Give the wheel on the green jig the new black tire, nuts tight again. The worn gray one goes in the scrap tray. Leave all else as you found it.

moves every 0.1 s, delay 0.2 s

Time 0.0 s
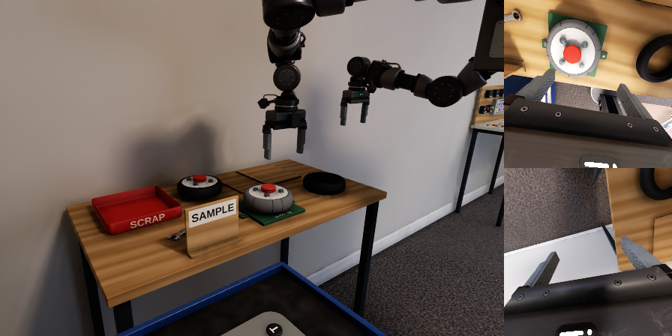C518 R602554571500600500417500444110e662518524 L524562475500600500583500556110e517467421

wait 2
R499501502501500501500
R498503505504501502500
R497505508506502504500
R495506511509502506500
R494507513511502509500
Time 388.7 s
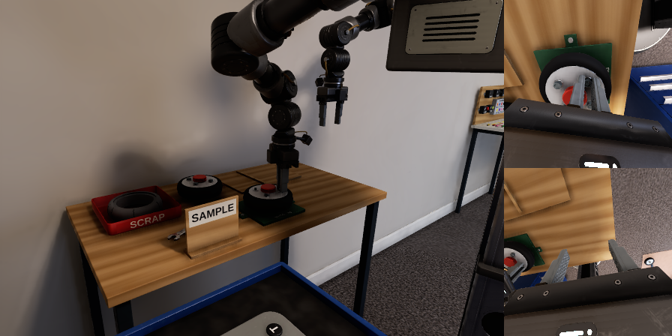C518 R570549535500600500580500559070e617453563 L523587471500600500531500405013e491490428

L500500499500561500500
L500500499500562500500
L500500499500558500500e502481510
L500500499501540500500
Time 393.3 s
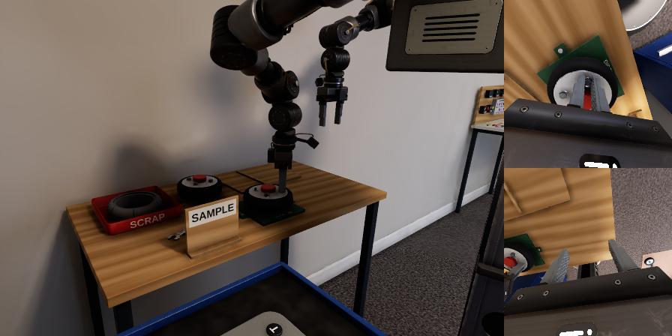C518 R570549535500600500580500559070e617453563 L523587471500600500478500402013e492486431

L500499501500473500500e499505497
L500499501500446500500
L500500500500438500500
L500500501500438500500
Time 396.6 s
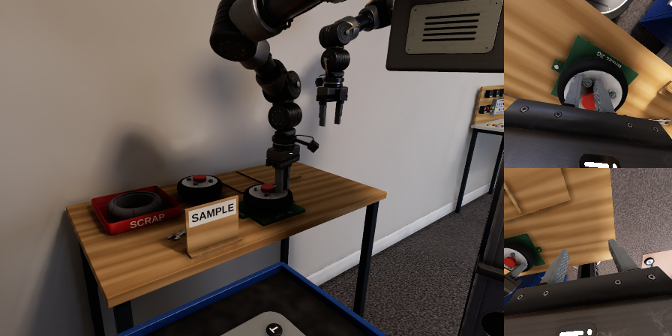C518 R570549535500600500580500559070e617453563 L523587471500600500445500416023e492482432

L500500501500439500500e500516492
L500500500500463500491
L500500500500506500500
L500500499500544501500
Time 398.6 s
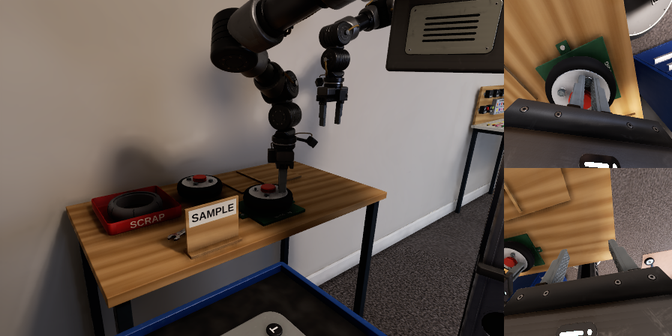C518 R570549535500600500580500559070e617453563 L523587471500600500489500401013e491487430

L500500500500500500506
hold
hold
hold
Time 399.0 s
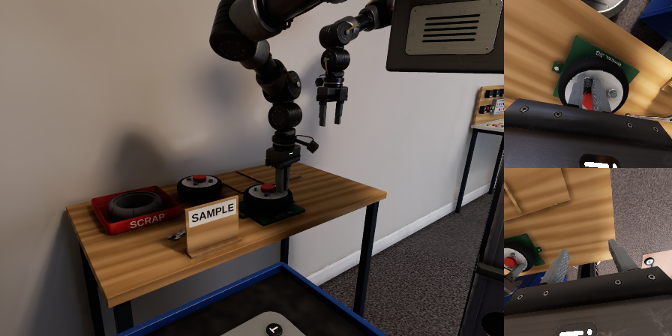C518 R570549535500600500580500559070e617453563 L523587471500600500440500420022e492482432

hold
L500498500
L499489500
L495480501500499500500
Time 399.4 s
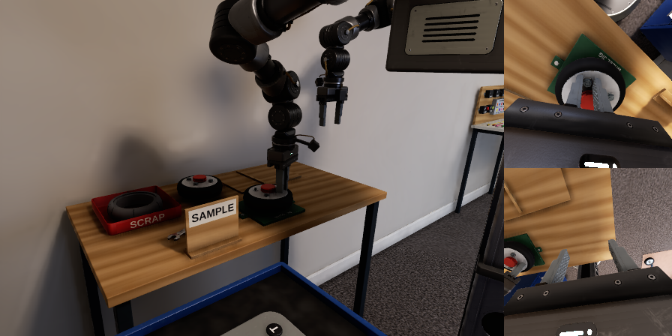C518 R570549535500600500580500559070e617453563 L523587471500600500450500413019e492483432

L480482503500494500500
L463491505500488500504
L449498507500484500500
L445501508500483500500
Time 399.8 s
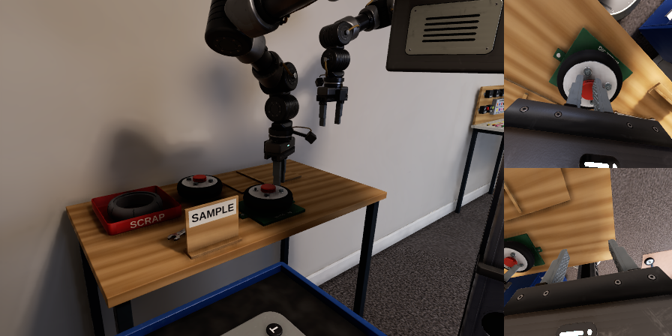C518 R570549535500600500580500559070e617453563 L521582471500600500452500412019e489480431

L444502508500482500500e492497491
L448505508500483500500e497500496
L460518506500487500500
L475531503500493500500
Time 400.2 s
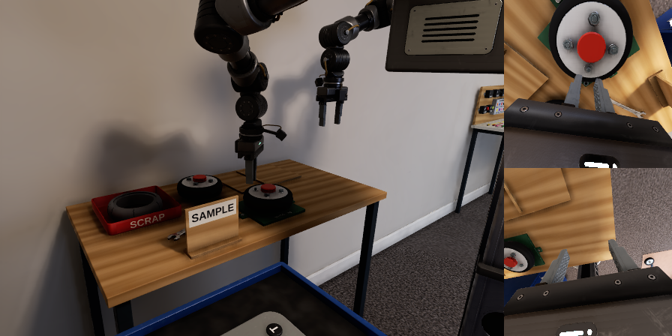C518 R570549535500600500580500559070e617453563 L498582475500600500476500403023e485479426

L490535501501497500500
L497527501501499501500
L500515500
L501505500
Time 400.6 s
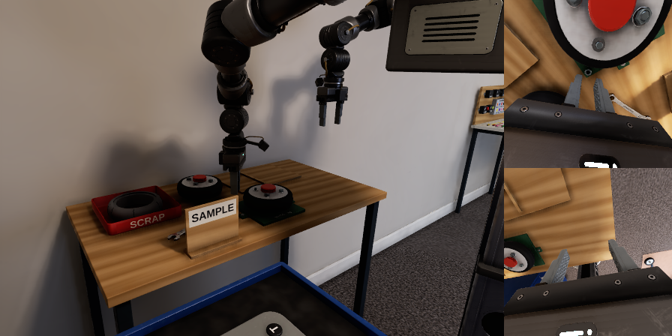C518 R570549535500600500580500559070e617453563 L489592476501600500485500401023e488485427

hold
hold
L500500500
hold
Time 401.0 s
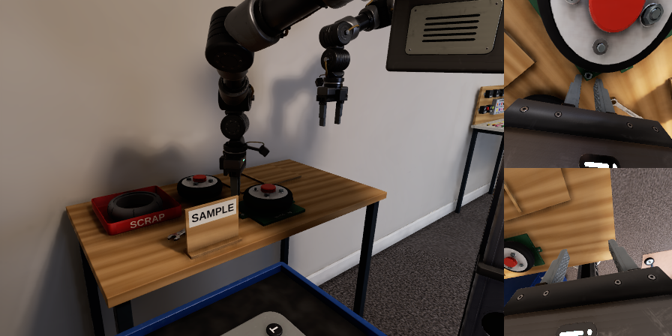C518 R570549535500600500580500559070e617453563 L489595476500600500485500401023e490488427

hold
L500501500
hold
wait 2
L500506500
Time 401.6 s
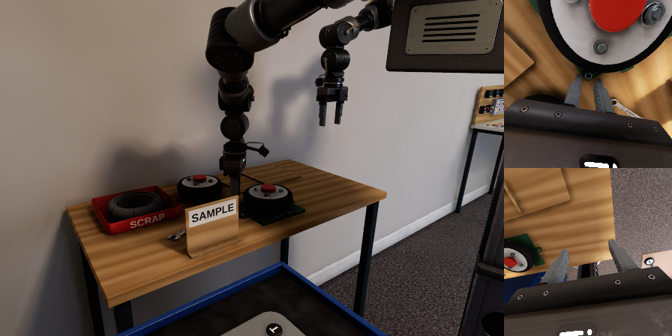C518 R570549535500600500580500559070e617453563 L489595476500600500485500401023e490488428

L500511500
L501514500
L500511500
L500507500
hold
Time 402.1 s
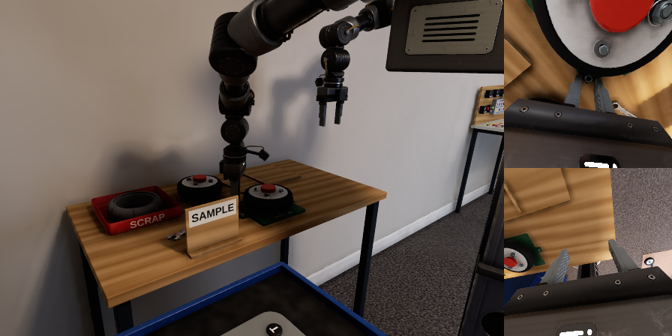C518 R570549535500600500580500559070e617453563 L489598476500600500485500401023e492490428

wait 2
L500499500500500500477
hold
L500500500
hold
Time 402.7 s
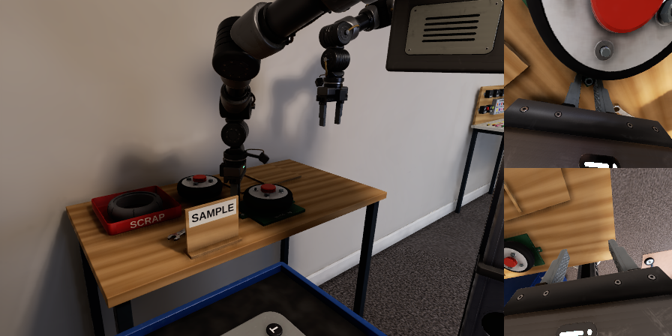C518 R570549535500600500580500559070e617453563 L489600476500600500485500401023e493492429

hold
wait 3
L500488500
L500474499
L500457500500499500500
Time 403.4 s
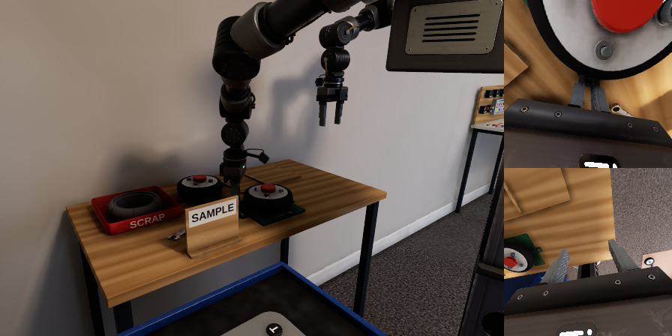C518 R570549535500600500580500559070e617453563 L489600476500600500485500401012e493492429

L504452499499496499500
L510462498499490499500
L517481496499484500500
L521496496500480500500e498501497
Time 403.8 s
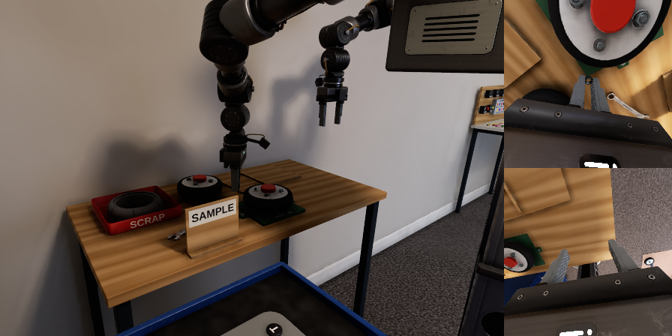C518 R570549535500600500580500559070e617453563 L489589476500600500486500401012e486482426

L522499497500479500500
L521499497500479500500
L520499496500481500500
L515500497500485500500
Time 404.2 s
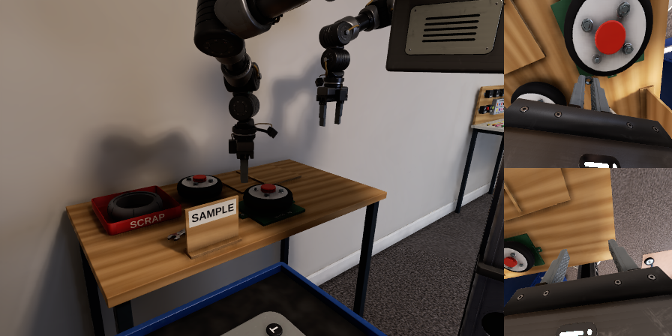C518 R570549535500600500580500559070e617453563 L496582475500600500511500401012e484481425

L511500498500489500500
L505500499
hold
hold
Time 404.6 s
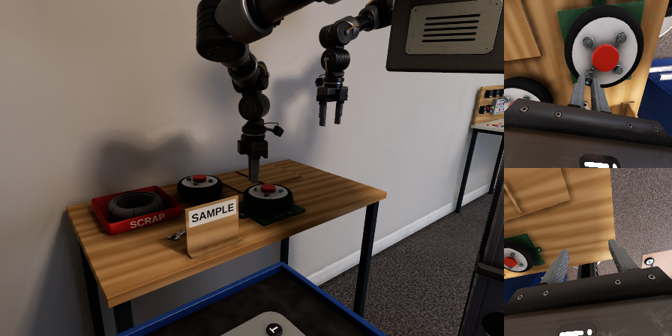C518 R570549535500600500580500559070e617453563 L502581474500600500531500405012e485483424

L500507499500500499500
L500513499
L500515499
L500510500
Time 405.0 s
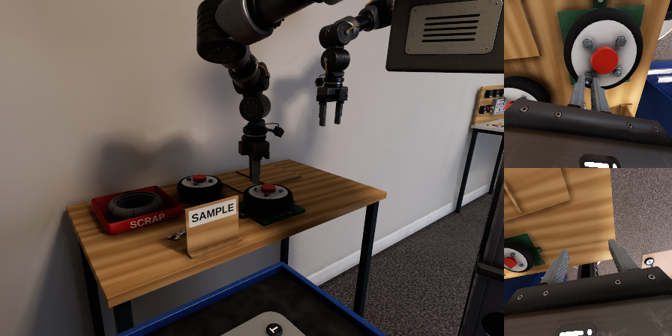C518 R570549535500600500580500559070e617453563 L503583474500600500534500406012e485484424

L500506500
hold
hold
hold
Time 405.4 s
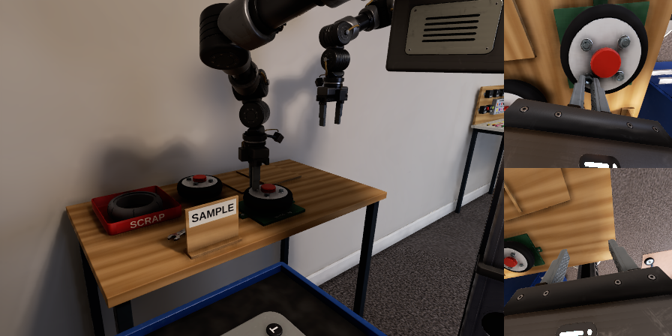C518 R570549535500600500580500559070e617453563 L503586474501600500534500406012e486487424

L500501501500520500507
L500501502500541500500
L500501502501554500500
L500501502501555500500e502484511
